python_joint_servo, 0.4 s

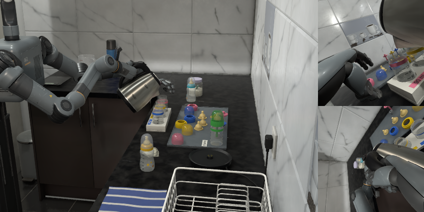R joints 48 -2 -54 91 12 -49 152, 533 325 274, 7 100 0, 77 -6 -63, 0, tips 39 72 98, 23 42 108, 6 35 71, -13 34 64. L joints 27 43 10 54 110 -59 -69, 692 427 86, 50 -50 -71, -67 29 -68, 68, tips 16 -4 123, 27 -88 125, 6 -89 125, -13 -40 67. Torso joints 718. Base. Camera 837 -1664 727, -8 94 -32, 100 8 -1
right.servo_j([0.834, -0.040, -0.951, 1.587, 0.212, -0.862, 2.658])
right.gripper.move(0.000)
right.move_thumb(0.039, 0.072, 0.098)
right.move_index(0.023, 0.042, 0.108)
right.move_middle(0.006, 0.035, 0.071)
right.move_ring(-0.013, 0.034, 0.064)
left.servo_j([0.474, 0.743, 0.173, 0.947, 1.928, -1.024, -1.212])
left.gripper.move(0.068)
left.move_thumb(0.016, -0.004, 0.123)
left.move_index(0.027, -0.088, 0.125)
left.move_middle(0.006, -0.089, 0.125)
left.move_ring(-0.013, -0.040, 0.067)
torso.move(0.718)
base.move(0.000, 0.000, 0.000)

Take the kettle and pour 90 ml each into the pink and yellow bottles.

right.servo_j([0.881, -0.016, -0.967, 1.592, 0.241, -0.886, 2.685])
right.move_thumb(0.035, 0.084, 0.084)
right.move_index(0.022, 0.035, 0.103)
right.move_middle(0.006, 0.037, 0.068)
right.move_ring(-0.013, 0.035, 0.058)
left.servo_j([0.464, 0.744, 0.174, 0.965, 1.929, -1.019, -1.204])
left.move_thumb(0.016, -0.004, 0.124)
left.move_index(0.028, -0.089, 0.125)
left.move_ring(-0.013, -0.040, 0.066)
